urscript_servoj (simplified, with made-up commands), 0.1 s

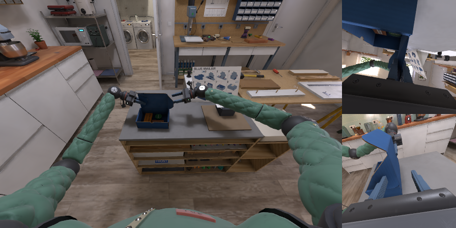R joints 60 44 -73 96 -47 41 -74, 808 -40 919, 5 95 -31, 100 -3 4, 65. L joints 32 31 -22 93 100 -82 -66, 802 174 892, -3 -91 -42, 100 -5 5, 9. Torso joints 668. Base. Camera 145 -3 1429, 70 -2 -71, -3 -100 0
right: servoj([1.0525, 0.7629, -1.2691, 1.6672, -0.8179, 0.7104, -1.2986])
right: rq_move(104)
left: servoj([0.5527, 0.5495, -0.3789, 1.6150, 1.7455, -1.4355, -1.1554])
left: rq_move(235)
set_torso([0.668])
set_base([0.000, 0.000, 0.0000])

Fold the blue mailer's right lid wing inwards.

right: servoj([1.0632, 0.7556, -1.3043, 1.7106, -0.8395, 0.6559, -1.2668])
right: rq_move(111)
left: servoj([0.5453, 0.5502, -0.3752, 1.6220, 1.7347, -1.4157, -1.1399])
left: rq_move(254)
set_base([0.000, 0.000, 0.0006])
